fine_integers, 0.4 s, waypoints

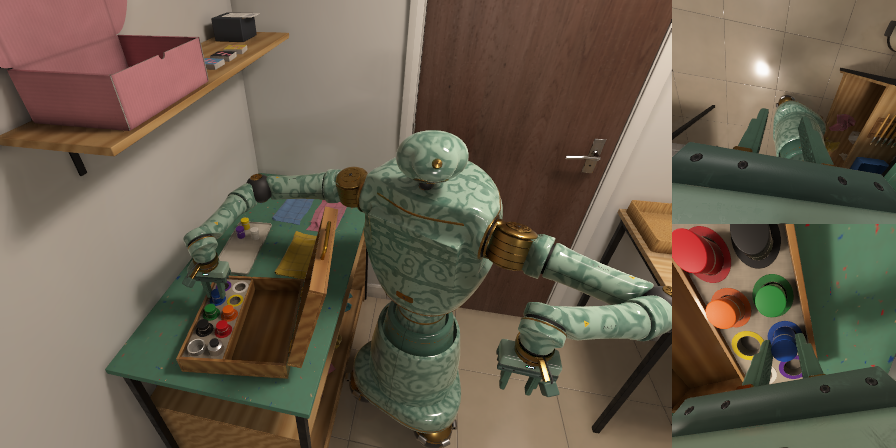R 520 -462 864, -1 -1 -100, 51 -86 1, 31. L 344 369 947, 0 0 -100, 37 -93 0, 41. Base. Camera 944 355 1750, -63 -50 -60, -61 79 -2
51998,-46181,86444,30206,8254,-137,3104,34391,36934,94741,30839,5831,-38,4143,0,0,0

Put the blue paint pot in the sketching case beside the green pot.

52045,-46197,85627,30221,8248,-145,48,34390,36940,94741,30839,5830,-38,4143,0,3,1
